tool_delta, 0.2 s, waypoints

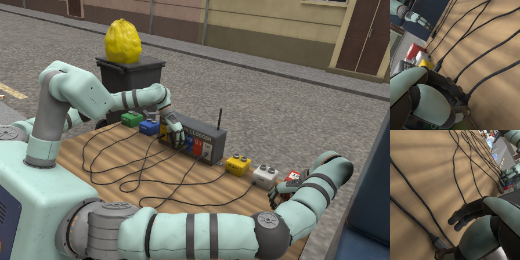R 318 529 643, 11 99 8, -86 5 51, 38, tips 13 14 104, 20 65 106, 5 65 105. L -25 519 977, 10 99 11, -76 0 65, 8, tips 16 -30 104, 23 -50 106, 5 -51 107. Base. Camera 575, 4 42 91, 99 -10 0

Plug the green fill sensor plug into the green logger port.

R498500505500500500498t500503500i500497500m500497500 L494503503499500499492t498482493i495514495m500513493 B500500500
